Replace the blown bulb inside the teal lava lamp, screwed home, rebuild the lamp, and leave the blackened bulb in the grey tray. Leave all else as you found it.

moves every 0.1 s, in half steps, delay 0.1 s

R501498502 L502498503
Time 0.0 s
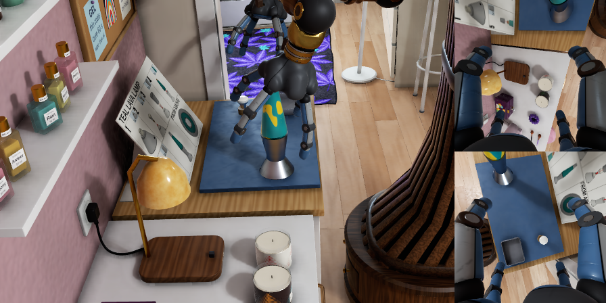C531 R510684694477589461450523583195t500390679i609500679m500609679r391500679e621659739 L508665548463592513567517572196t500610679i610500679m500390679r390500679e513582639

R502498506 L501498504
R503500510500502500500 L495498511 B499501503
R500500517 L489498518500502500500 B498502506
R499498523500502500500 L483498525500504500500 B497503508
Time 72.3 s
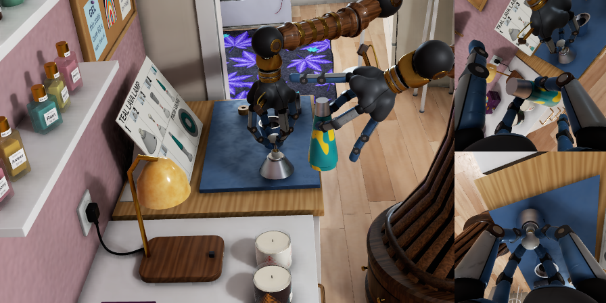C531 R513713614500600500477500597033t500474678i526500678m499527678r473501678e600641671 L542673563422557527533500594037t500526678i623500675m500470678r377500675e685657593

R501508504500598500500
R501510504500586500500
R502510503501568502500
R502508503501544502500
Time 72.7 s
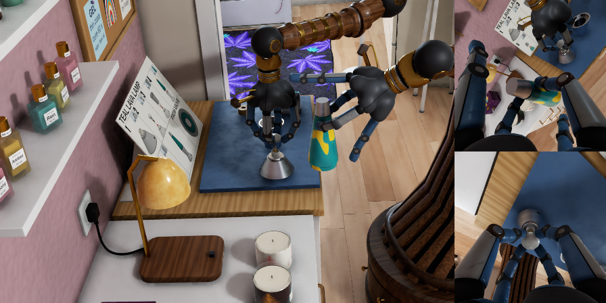C531 R513714614500600500535500594033t500475678i526501678m499527679r473501678e602641669 L542673563422557527533500594037t500526678i623500675m500470678r377500675e685657593

Ri488501495m501483492r513500494
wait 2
Rt500506498i492501497m500489495r508500497
R502504503t500501499i498500499m500497499r502500499
R502502503t500499500i501500500m500501500r499500500
R501500504500498500500t500498500i501500500m500501500r499500500 Lm503534479
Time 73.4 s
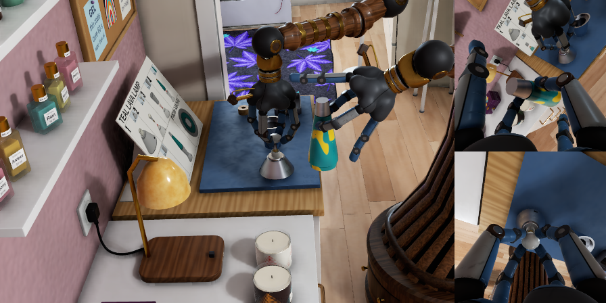C531 R513713614500600500547500588034t500474678i527501679m499528679r473501678e603640668 L542673563422557527533500594037t500526678i623500675m500470678r377500675e685657593

R504498505500480500500t500498500i502500500m500502500r498500500
R505496506500458500500t500498500i502500500m500502500r498500500
R505494506500432500500t500495500i506500500m500505500r495500500
R504492505500410500500t500494501
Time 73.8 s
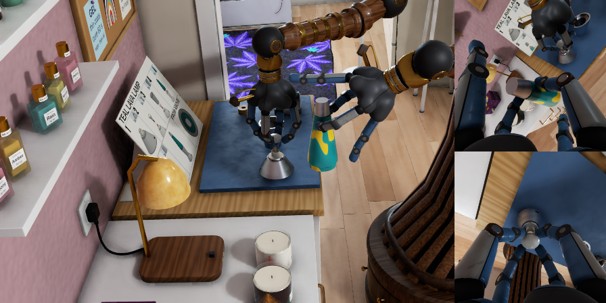C531 R513713614500600501532499595039t500472678i529501679m499530679r471501679e602641669 L541673563422557527533500594037t500526678i623500675m501470678r377500675e685657593

R502494503499400498500m501503500r496499500
R500498503499400498500
R500500503497400500500i501499500
R501500502498400501500
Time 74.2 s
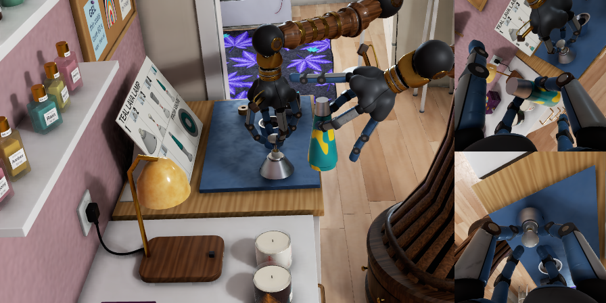C531 R513712614500600500452500588049t500466679i534501679m500534679r466500679e599643674 L542673563422557527533500594037t500526678i623500675m501470678r377500675e685657593

R504498502500400500500
R502498503500400500500
R501498502499400498500
R501498502499400498500
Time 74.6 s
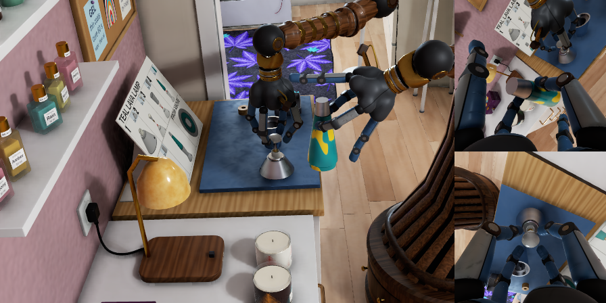C531 R513713614500600500404500529049t500466679i535500679m500535679r466500679e597643678 L542673563422557527533500594037t500526678i623500675m501470678r377500675e685657593

R501498502500400500500
R502498503500402500500
R502498503500402500500
R502498503500400500500e489498505
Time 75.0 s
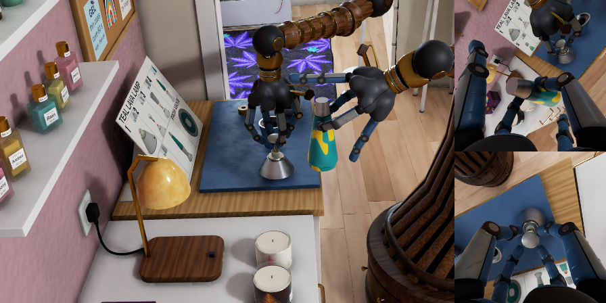C531 R513712614500600500407500463049t500466679i535500679m500535679r466500679e595643680 L541673563422557527533500594037t500526678i623500675m501470678r377500675e685657593

R502498503499400498500
R501498502499400498500
R501498502500400500500
R502498503500400500500 Lm501534479
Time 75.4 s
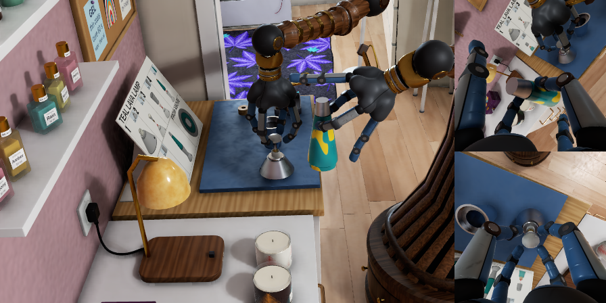C531 R513712614500600500468500405049t500466679i535500679m500535679r466500679e592643683 L542673563422557527533500594037t500526678i623500675m501470678r377500675e685657593

R502498503500400500500
R501498502500400500500
R501498502500404500500
R502498503499418498500
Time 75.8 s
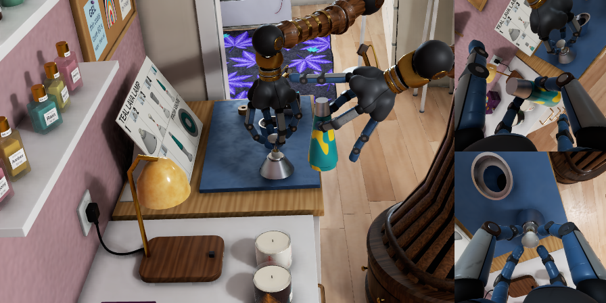C531 R513713614500600501543501410049t500466679i535500679m500535679r466500679e589643686 L541673563422557527533500594037t500526678i623500675m500470678r377500675e685657593

R502498503497438500500
R501498502498466501500
hold
hold
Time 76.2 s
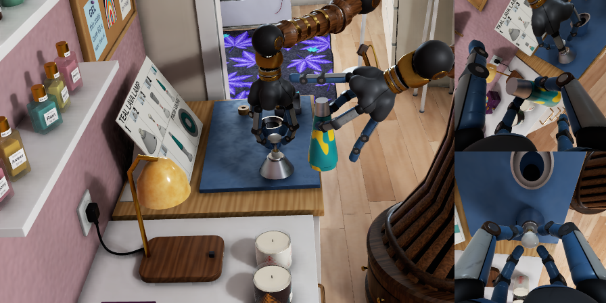C531 R513713614500600500574500433049t500466679i535500679m500535679r466500679e588643688 L541673563422557527533500594037t500526678i623500675m500470678r377500675e685657593

R503500500t500503500i497500500m500497500r502500500
Rt500508500i491500500m500491500r508500500
Rt500512500i488500500m500487500r511500500
Rt500512500i487500500m500487500r512500500
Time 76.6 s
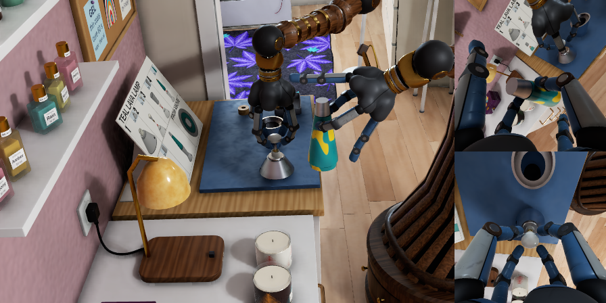C531 R513713614500600500574500433039t500471679i530500679m500530679r469500679e588643687 L541673563422557527533500594037t500526678i623500675m500470678r377500675e685657593

R504498502t500501499i495500499m500498499r509500500
R504502502t500506495i491500494m500490493r508500495
R504506502t500512492i483500489m500482489r516500490
R502508503t500517491i477501487m500477487r521500487
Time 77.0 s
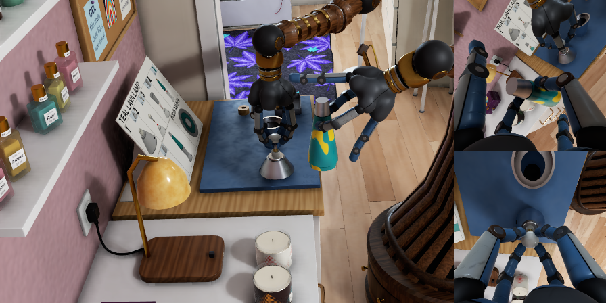C531 R513713614500600500574500433035t500473680i527499680m500527680r473500681e588643688 L542673563422557527533500594037t500526678i623500675m500470678r377500675e685657593

R502508503t500516492i478501488
R504510502500504500500r520500489
R504510502500524500500
R502510503500548500500
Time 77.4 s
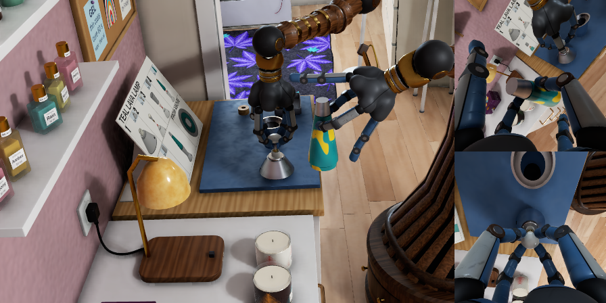C531 R513713614500600500571500430032t500474678i526500678m500526678r474500678e588643687 L542673563422557527533500594037t500526678i623500675m500470678r377500675e685657593

R502510503499572498500
R504510502499590498500
R504510502500596500500
R504510502500598500500
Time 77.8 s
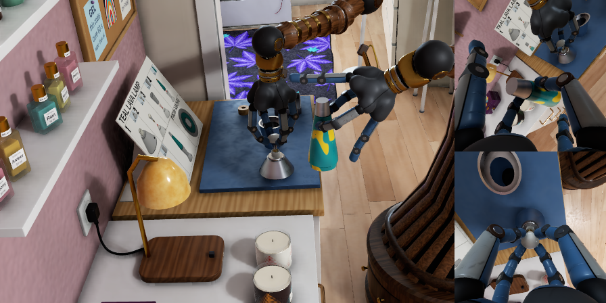C531 R513713614500600500531500405032t500474678i526500678m500526678r474500678e590643686 L542673563422557527533500594037t500526678i623500675m500470678r377500675e685657593

R502510503500598500500
R502510503500598500500e515498479
R502510503500598500500
R504510502500598500500
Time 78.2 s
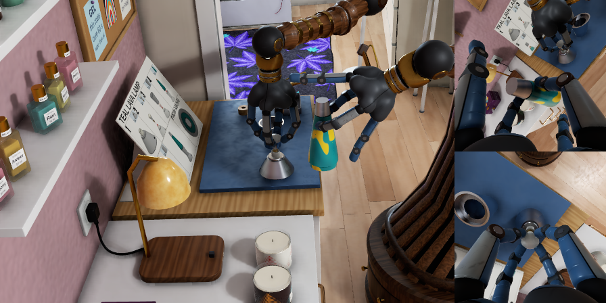C531 R513714614500600500458500409032t500474678i526500678m500526678r474500678e593643682 L542673563422557527533500594037t500526678i623500675m500470678r377500675e685657593

R502510503500598500500
R502510503500598500500
R504510502500598500500
R504510502500598500500
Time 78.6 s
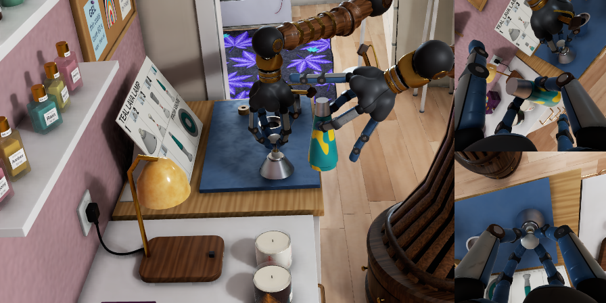C531 R513714614500600500408500461032t500474678i526500678m500526678r474500678e595643679 L542673563422557527533500594037t500526678i623500675m500470678r377500675e685657593

R502510503500598500500
R504510505500598500500i479500489m500479489
R504510505500598500500
R504510502500600500500
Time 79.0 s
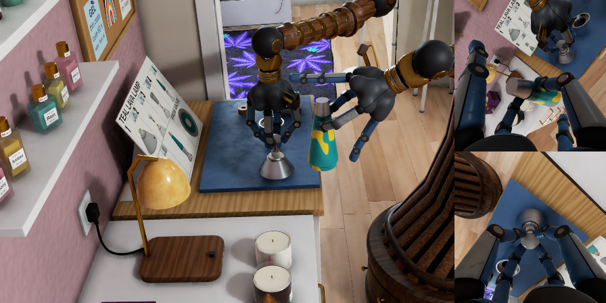C531 R513714614500600500410500543032t500474678i526500678m500526678r474500678e598642676 L542673563422557527533500594037t500526678i623500675m500470678r377500675e685657593

R504510502500602500500
R504510505501604502500
R504510505500604500500
R504510502500602500500
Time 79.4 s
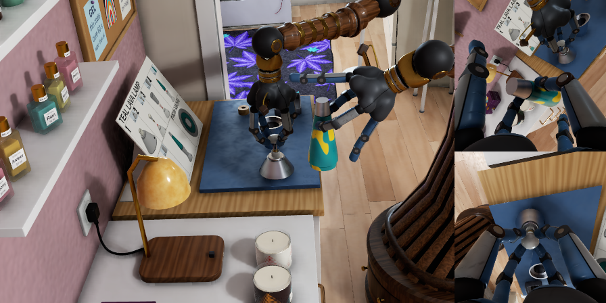C531 R513714614500600500466500594032t500474678i526500678m500526678r474500678e600642672 L542673563422557527533500594037t500526678i623500675m500470678r377500675e685657593

R504510502500602500500
R505510504500602500500
R504510505502596499500e512492476
R502510503502578499500
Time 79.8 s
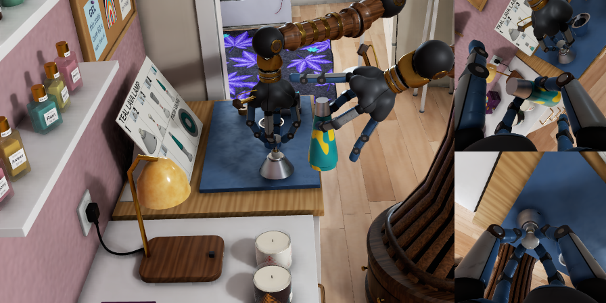C531 R513714614500600499541501591032t500474678i526500678m500526678r474500678e603641668 L542673563422557527533500594037t500526678i623500675m500470678r377500675e685657593

R504510502500554500500
R505510504500526500500
hold
hold
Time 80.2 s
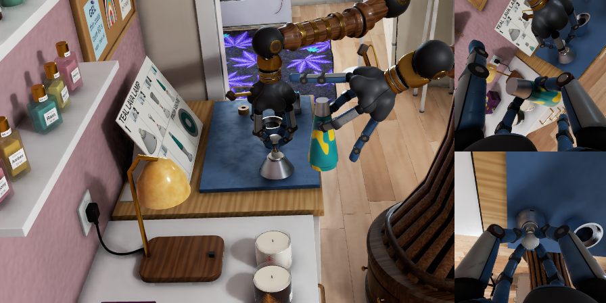C531 R513714614500600500568500573032t500474678i526500678m500526678r474500678e604640667 L542673563422557527533500594037t500526678i623500675m500470678r377500675e685657593

R504508502t500509496i487499494m500487494r513499494
R504506502t500501499i498500499m500497499r502500499
R502502503t500499500i501500500m500501500r499500500
R502500503500498500500t500499500i501500500m500501500r499500500
R504498502500482500500t500498500i501500500m500502500r498500500
R504496502500458500500t500498500i502500500m500502500r498500500
